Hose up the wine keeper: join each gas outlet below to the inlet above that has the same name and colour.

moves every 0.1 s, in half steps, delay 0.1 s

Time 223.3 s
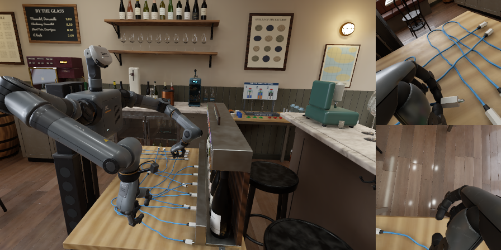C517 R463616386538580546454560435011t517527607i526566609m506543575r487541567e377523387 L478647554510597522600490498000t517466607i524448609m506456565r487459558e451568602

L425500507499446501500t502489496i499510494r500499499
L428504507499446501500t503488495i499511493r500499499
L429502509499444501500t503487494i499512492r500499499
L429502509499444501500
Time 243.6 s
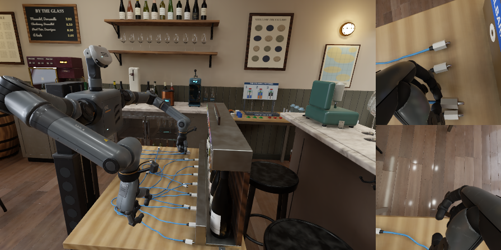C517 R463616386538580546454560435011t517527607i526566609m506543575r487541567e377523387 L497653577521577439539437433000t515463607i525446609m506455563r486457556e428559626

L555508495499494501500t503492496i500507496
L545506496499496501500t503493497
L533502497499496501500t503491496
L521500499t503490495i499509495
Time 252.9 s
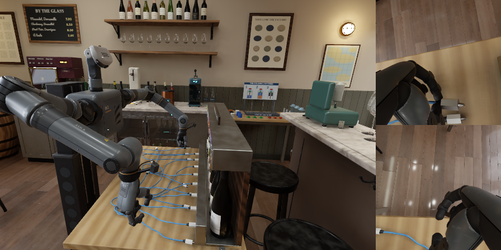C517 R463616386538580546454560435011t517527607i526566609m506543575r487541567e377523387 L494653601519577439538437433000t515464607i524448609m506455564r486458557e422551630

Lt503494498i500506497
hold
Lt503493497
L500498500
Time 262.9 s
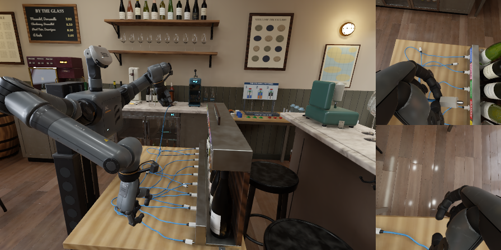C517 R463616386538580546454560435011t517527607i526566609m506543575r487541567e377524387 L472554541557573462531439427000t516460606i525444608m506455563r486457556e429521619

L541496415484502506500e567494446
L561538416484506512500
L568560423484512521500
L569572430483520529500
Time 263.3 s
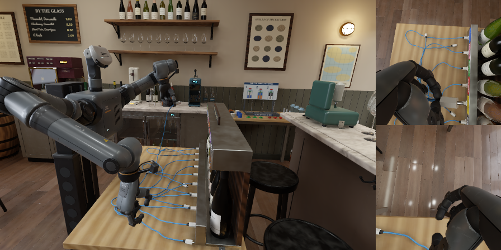C517 R464616386538580546454560435011t517527607i526566609m506543575r487541567e377524387 L485561521544574450535434434000t515460606i525444608m506455563r486457556e443523608

L568572435486524532500
L562566437489522526500
L556560443494518520500
R499500499 L543548455497510511500
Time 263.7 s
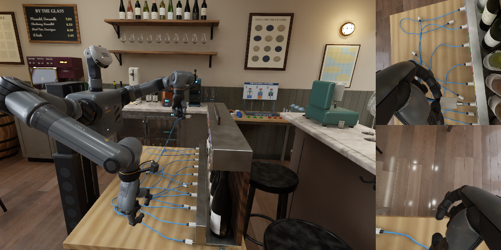C517 R464616386538580546454560435011t517527607i526566609m506543575r487541567e377524387 L496574508522577440538437433000t515460606i525444608m506455563r486457556e455532596

L531538469498504504500
L518520484500502500500
Lt503492497i499508496
Lt503496499i500504498
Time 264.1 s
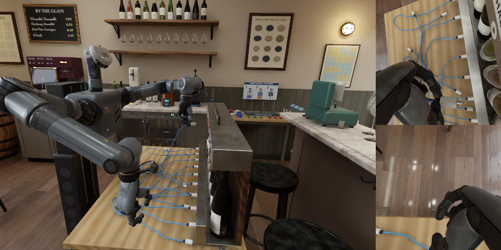C517 R463616386538580546454560435011t517527607i526566609m506543575r487541567e377524387 L500577504520577439538437432000t515460606i525444608m506455563r486457556e458534590

Li500505498
Lt503495498
hold
hold
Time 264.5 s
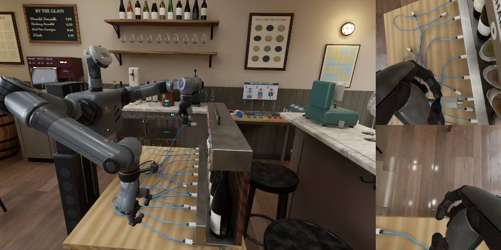C517 R463616386538580546454560435011t517527607i526566609m506543575r487541567e377524387 L500577504521577439538437432000t516461607i525443609m506455563r486457556e458534591

L518504499499498501500
L538508497497496503500
L551510496496494504500
L554508496496492504500
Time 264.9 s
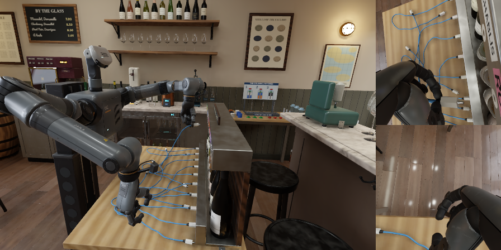C517 R463616386538580546454560435011t517527607i526566609m506543575r487541567e377524387 L507579504521576439541436435000t516461607i525443609m506455563r486457556e460536588

L543506496497494503500t502494497i499506496
L528504498499496501500t502492497i499507496
L520502501t502494497
L516500499i500505497
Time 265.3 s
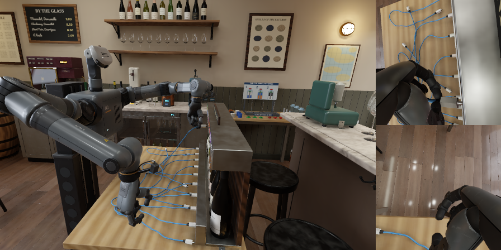C517 R463616386538580546454560435011t517527607i526566609m506543575r487541567e377524387 L514580503521576438544436437000t515461607i525444609m506455563r486457556e462537583

L513496499497498494500
L516494499496498490500i499506497
L518494499497498491500t503493497i499508496
L520496498497498494500t503492496i499510495
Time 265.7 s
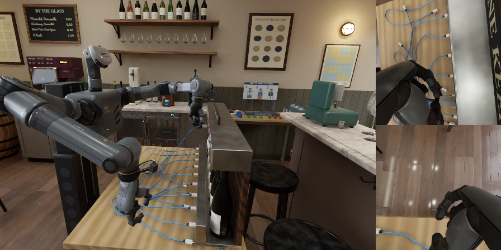C517 R463615386538580546454560435011t517527607i526566609m506543575r487541567e377524387 L516579503525574437541433438000t515459606i525442609m506455563r486457556e461537584

L523498498499500496500t504491496i499511494
L526498498t504491496i499513493
Lt505490495i499514492
L523500498
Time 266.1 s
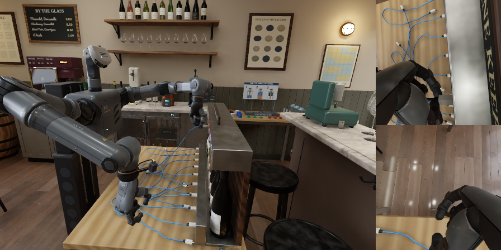C517 R462615386539580546454560435011t517527607i526566609m506543575r487541567e377524387 L517578503526573437541433438000t514457606i525441610m506455563r486457556e462537583

hold
L517502498499500499500
hold
hold
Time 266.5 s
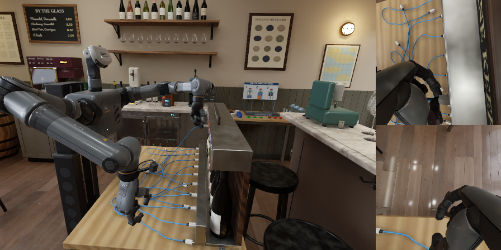C517 R463615386539580546454560435011t517527607i526566609m506543575r487541567e377524387 L518578503527573437541432439000t515457606i525441610m506455563r486457556e462537583

hold
L506500497
L497500500t505492495
L497500500t503497497i499510494m500501503r500501503
Lt502507502i500500498m500502507r500501505
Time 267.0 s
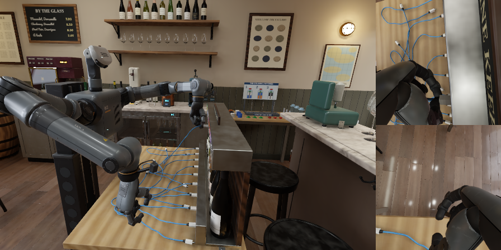C517 R463616386538580546454560435011t517527607i526566609m506543575r487541567e377524387 L517579503527573437541432439000t515458606i525442609m506455563r486457556e461536584

Lt502513502i501493499m500500508r500503507
Lt502514503i501492500m500501508r500502507
Lt502513502i501492501m500500505r500500506
R501500501 Lt500505500i500497501m500500503r500500504
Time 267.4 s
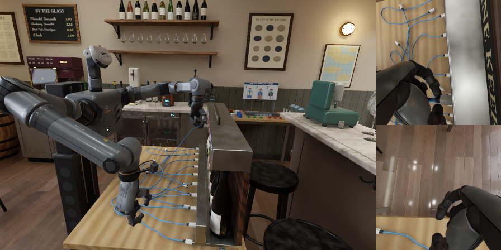C517 R463616386538580546454560435011t517527607i526566609m506543575r487541567e377524387 L517579503527572437540432439011t517473608i526434609m506457574r487460565e461536584

R501500501 L499500501t500501499
Li500501500
Lt500499500
L500498503t500499500
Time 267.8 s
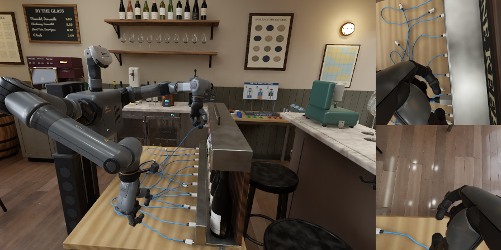C517 R463616386538580546454560435011t517527607i526566609m506543575r487541567e377524387 L517578503527572437540432439012t517474608i526434609m506456575r487460567e461536584

R499500499 L492488512
L479478525
R499498501 L456474538501500501500
L433478546504500502500
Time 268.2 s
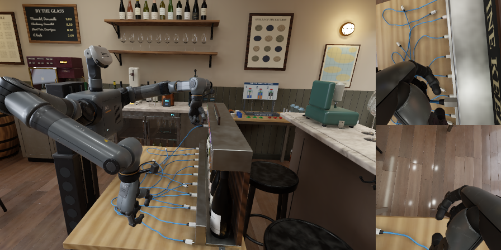C517 R463616386538580546454560435011t517527607i526566609m506543575r487541567e377524387 L514575506527573437540432439011t517473608i526434609m506456575r487460567e459535590

L410488550508500500500
L396496553511500500500
L388500555515498502500e454480562
L390506558518498502500e453478555
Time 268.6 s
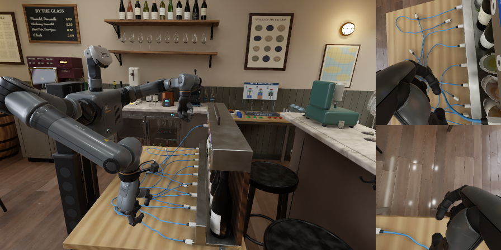C517 R463616386538580546454560435011t517527607i526566609m506543575r487541567e377524387 L491573519528577443541437434011t517473608i526434609m506456575r487460567e450532605

L411524572521498502500
L440546585521498502500
L481564591521498502500
L513576594523498504500
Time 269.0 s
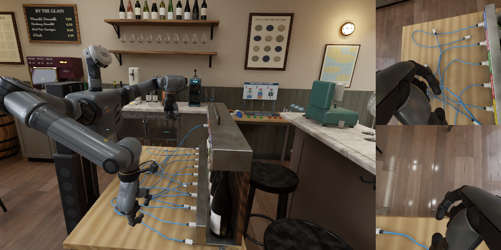C517 R463616386538580546454560435011t517527607i526566609m506543575r487541567e377524387 L478580534528584454542446427011t517473608i526434609m506456575r487460567e439531616

L529578590524496505500
L531580589524496502500
L531578589524496502500
L531576589524496502500
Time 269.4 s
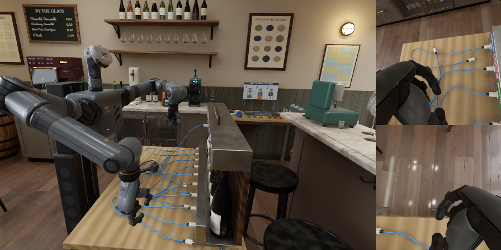C517 R464616386538580546454560435011t517527607i526566609m506543575r487541567e377524387 L483598555527591469544460420011t517473608i526434609m506456575r487460567e435535620

L531578589523496501500
L532582588521496502500e501514501
L531586580521496502500
L527594573521498502500
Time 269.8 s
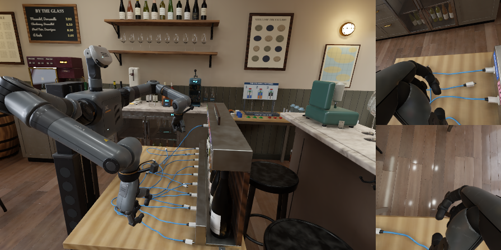C517 R463616386538580546454560435011t517527607i526566609m506543575r487541567e377524387 L490615574526596485547474416011t517473608i526434609m506456575r487460567e435539621

L520604557520498501500
L517612545517496501500
L513606532514498501500
L508598523511498500500
